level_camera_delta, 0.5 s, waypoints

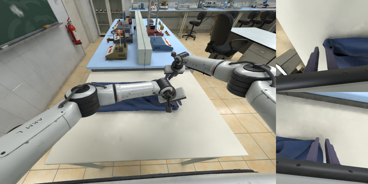R 245 494 596, -2 91 42, 100 0 3, 20. L 253 485 335, 56 80 21, -83 55 10, 21. Base. Head -3 48. Camera 1333, 0 74 67, 100 0 0

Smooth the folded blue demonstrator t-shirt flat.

R508443496500500500505 L493443497499500500505 B500500500
